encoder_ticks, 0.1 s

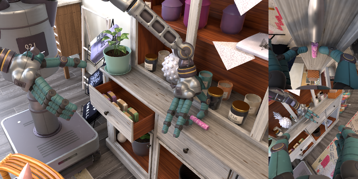R joints 9 49 -7 121 108 46 -69, 685 -13 1037, 48 73 -48, 69 -65 -30, 202, tips 0 -119 232, 37 116 235, 0 116 235, -37 116 235. L joints 5 89 -55 48 -107 -37 33, 946 454 770, 39 -4 -92, 1 100 -4, 43, tips 0 37 208, 37 -165 206, 0 -34 210, -37 -165 206. Torso joints 240. Camera 1452 -321 1580, -64 51 -58, 62 78 0
2150,2604,1964,3426,3272,2577,1267,202,0,-119,232,37,116,235,0,116,235,-37,116,235,2101,3059,1424,2599,826,1626,2428,43,0,37,208,37,-165,206,0,-34,210,-37,-165,206,240

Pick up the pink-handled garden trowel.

2151,2604,1964,3425,3270,2577,1268,202,0,-119,232,37,116,235,0,116,235,-37,116,235,2107,3064,1434,2597,838,1642,2411,34,0,33,208,37,-164,206,0,-29,210,-37,-164,206,241
